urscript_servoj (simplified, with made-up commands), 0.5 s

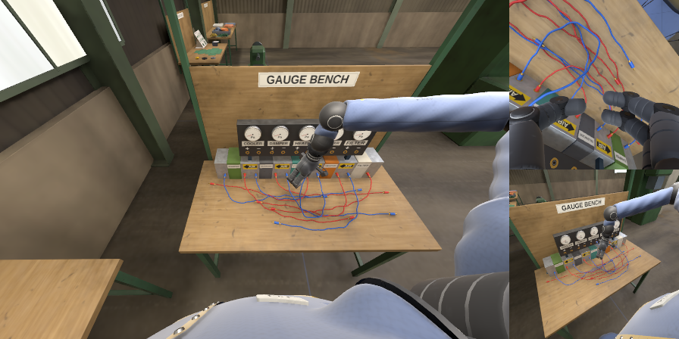R joints 96 59 -108 127 -71 -11 36, 616 -302 249, 14 7 -99, -50 87 -1, 23, tips 0 -23 158, 15 22 160, -15 22 160. Torso joints 918. Base. Camera 135 -19 883, 67 -9 -73, -14 -99 0
servoj([1.6799, 1.0333, -1.8829, 2.2185, -1.2448, -0.1910, 0.6249])
rq_move(217)
set_thumb([0.000, -0.023, 0.158])
set_index([0.015, 0.022, 0.160])
set_middle([-0.015, 0.022, 0.160])
set_torso([0.918])
set_base([0.000, 0.000, 0.0000])

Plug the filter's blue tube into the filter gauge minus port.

servoj([1.5318, 0.9433, -1.9556, 2.2436, -1.1181, -0.3236, 0.2404])
rq_move(218)
set_thumb([0.000, -0.023, 0.159])
set_torso([0.917])
set_base([0.000, 0.000, 0.0004])
